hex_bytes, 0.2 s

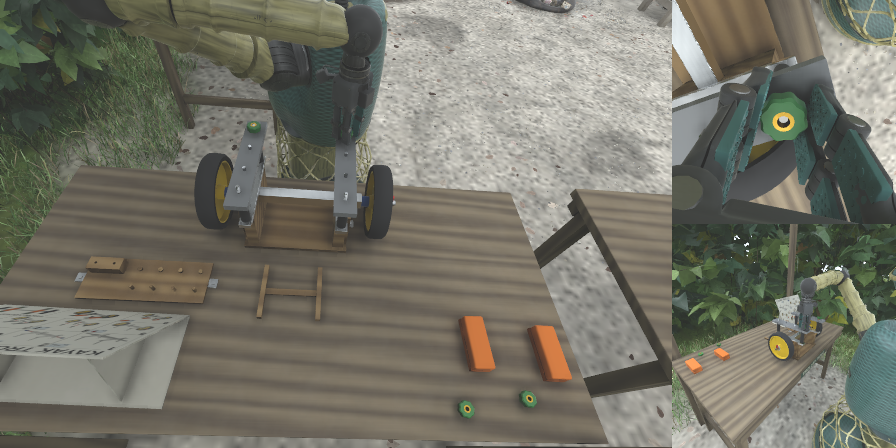R 65 509 641, -1 100 1, 61 0 79, 30. Base. Camera 768, 6 82 57, 100 -8 0

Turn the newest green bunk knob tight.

8028058017F8802D21D22800800800
